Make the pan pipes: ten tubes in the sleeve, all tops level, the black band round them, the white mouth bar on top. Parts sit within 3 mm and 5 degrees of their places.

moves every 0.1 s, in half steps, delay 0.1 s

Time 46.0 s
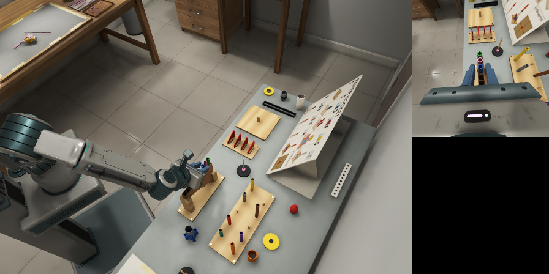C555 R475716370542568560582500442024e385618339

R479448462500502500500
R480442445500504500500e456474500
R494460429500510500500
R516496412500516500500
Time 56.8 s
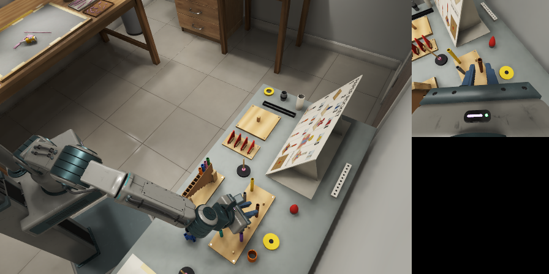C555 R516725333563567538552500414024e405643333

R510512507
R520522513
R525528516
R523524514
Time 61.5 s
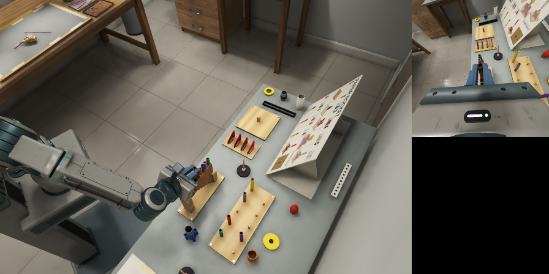C555 R471699359541557571581512443011e377616335

R499500504
hold
hold
hold
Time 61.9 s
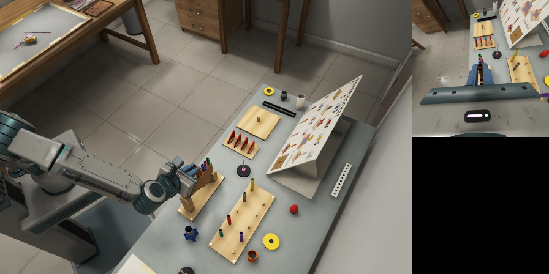C555 R471700360542560568581509442011e377614338

hold
hold
hold
R499510511487500498500
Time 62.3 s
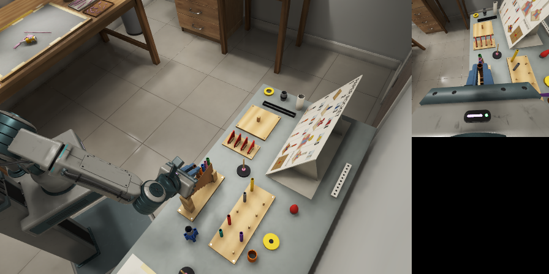C555 R471700360542560568581509442011e377614338

R497526520476500497500
R497550518480500497500
R498568507491500498500
R500568500
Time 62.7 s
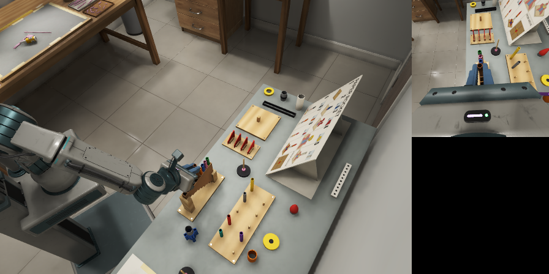C555 R470707363543567560581500442011e377613341

R500552500
R500526500
hold
hold
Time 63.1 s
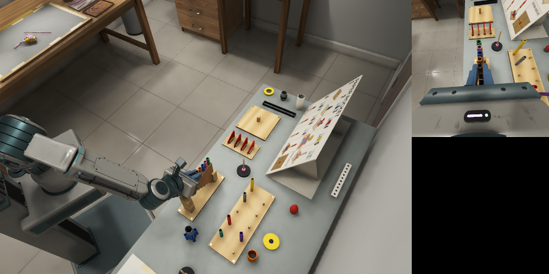C555 R471716363543567560581500442011e381617337

hold
hold
hold
hold
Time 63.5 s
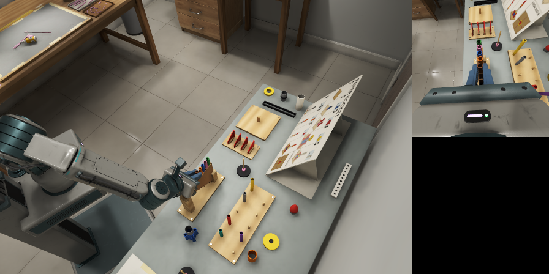C555 R470716363543567560581500442011e381617337

R500500500500500500513
hold
hold
R493484490
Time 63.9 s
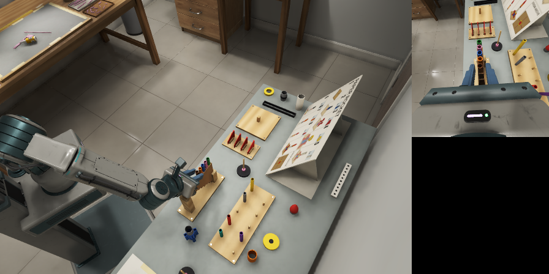C555 R471716363543567560581500442024e381617337

R483462478
R489442468500504500500
R504436465500508500500
R541462476500512500500
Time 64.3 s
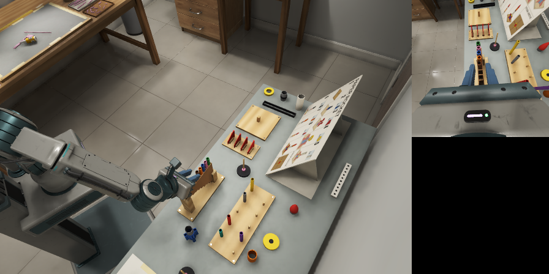C555 R469707358544567559580500440024e377614339

R577500494500518500500e535524492
R600536506500520500500
R600550506502520499500
R594558508502520499500
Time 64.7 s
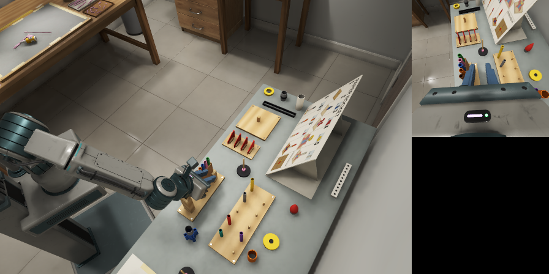C555 R485709357551568554573500431024e382617339

R593562506499522498500
R592564507499520498500
R587562506499520498500
R572552504500516500500
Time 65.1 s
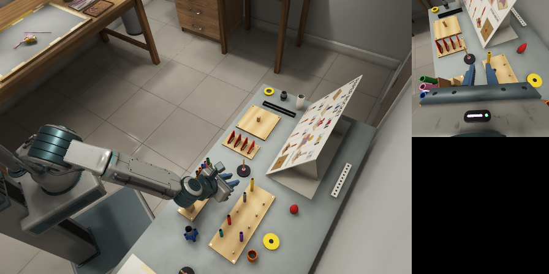C555 R504721358558567546562500422024e397630339

R553536503500512500500
R530518502499508498500
R511508501
hold
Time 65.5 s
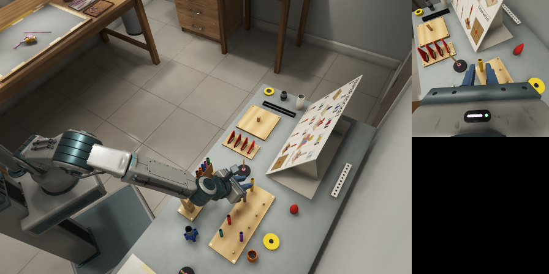C555 R514728359562567542556500417024e406639341

hold
R510512507
R520522513
R524528518
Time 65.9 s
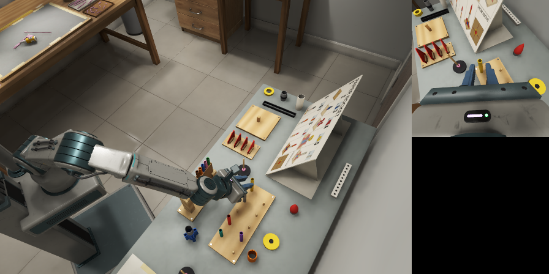C555 R515730360562567542556500417024e406640341

R520524513
R511514509
hold
hold
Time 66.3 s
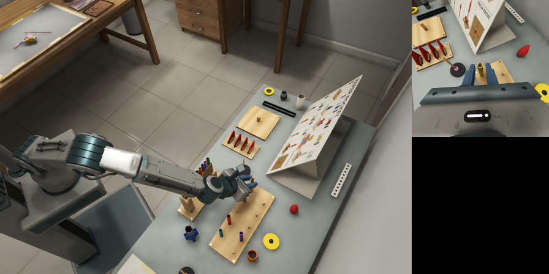C555 R519734362562567542556500417024e410645342

R500500500500500500493
R500500500
hold
R500498500500500500493
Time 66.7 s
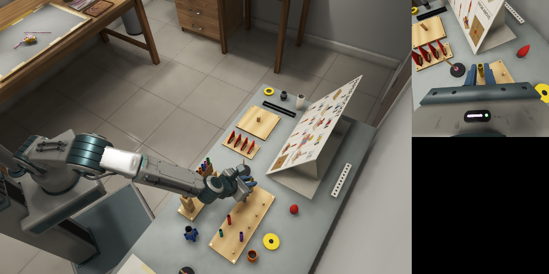C555 R519734362562567542556500417017e410645342

R500500500
R500500500500500500496
hold
R500500500500500500496
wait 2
R500474500
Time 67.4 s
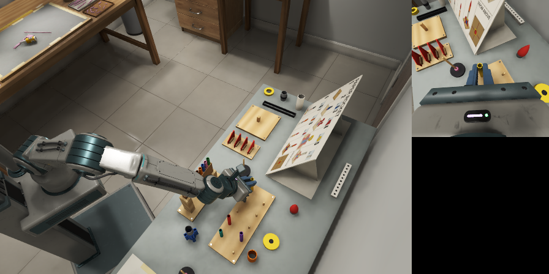C555 R519734362562567542556500417011e410645343

R498444499
R489418499500498500500
R476414497502494501500
R449426488506488500500
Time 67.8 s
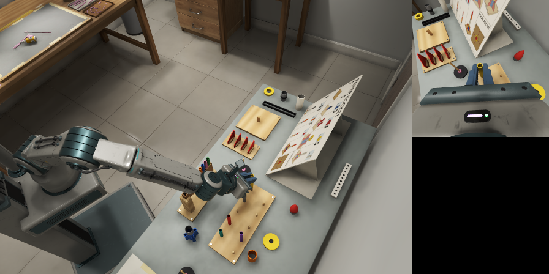C555 R518724362562567542556500417011e407639345

R423440479510482499500
R409450474513480500500
R407454475513478500500
R406456477513478500500
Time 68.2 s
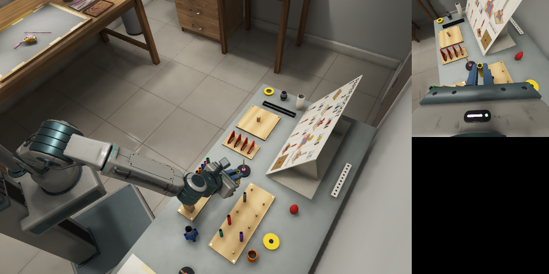C555 R504710358557564552565505424011e396628341

R403454476515478500500e442468467
R403454476515478500500e444472471
R408458477513478500500e448476480
R425474493509482502500
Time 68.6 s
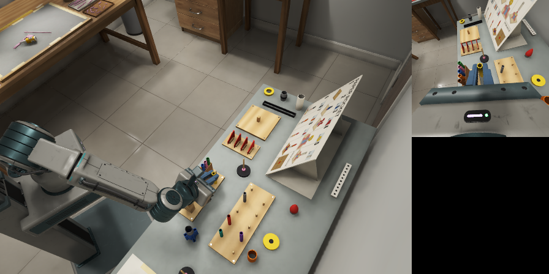C555 R484700353548558566575511435011e384620335

R442492507506488500500
R461508518
R476514519
R490510515
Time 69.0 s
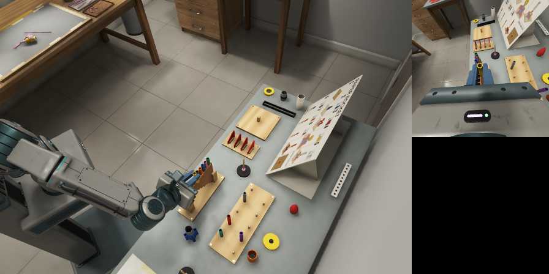C555 R471697353542555573581514443011e377616334

hold
hold
hold
R497508505
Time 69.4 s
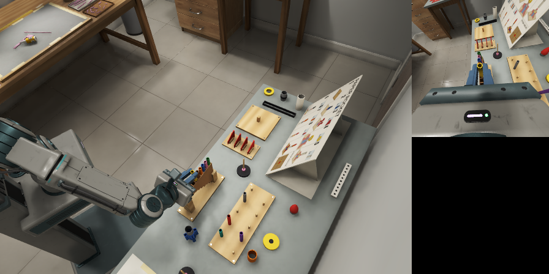C555 R469699355542555573581514443011e377616334

R495514510
R496514509
R501508502
R501506496
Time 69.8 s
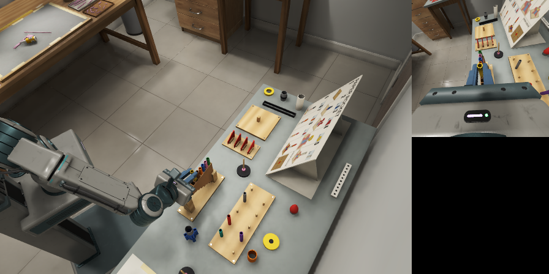C555 R469701357542555573581514443011e377616334

R501506496
R501506504491500498500
R499504511482500497500
R497502511
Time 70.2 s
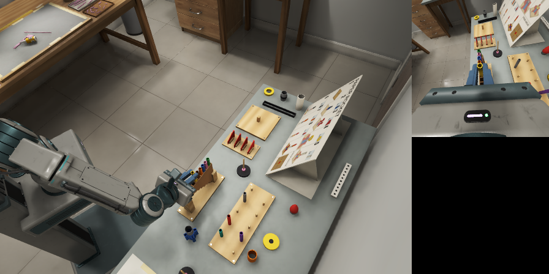C555 R469702357542557570581511442011e377616334

hold
hold
hold
R500498500498500501500
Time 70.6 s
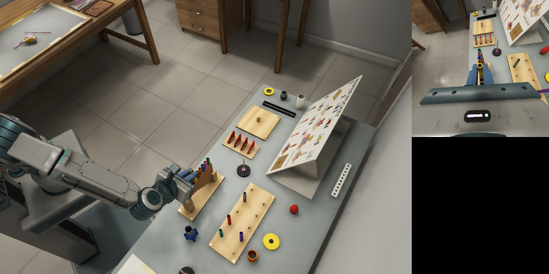C555 R469703358542560568581509442011e376615337

R500500500
hold
hold
R498508509489500499500
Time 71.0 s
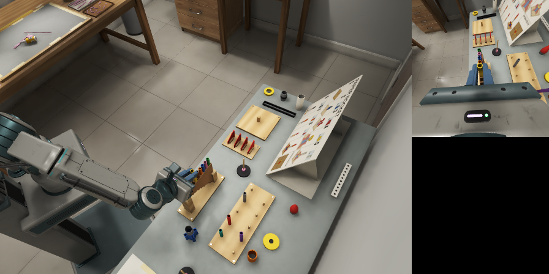C555 R469703358542560568581509442011e376614337

R498520515480500495500
R498542515482500497500
R500558506489500499500
R500556500
